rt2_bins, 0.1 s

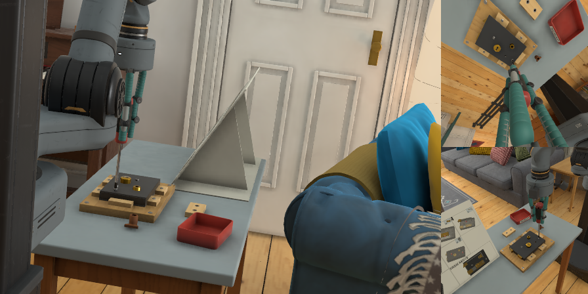R 566 -66 169, -1 1 -100, -17 -99 0, 28. Camera -883 -416 529, 97 9 -24, 13 -98 12

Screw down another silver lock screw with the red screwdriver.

0 128 128 128 128 129 84 254
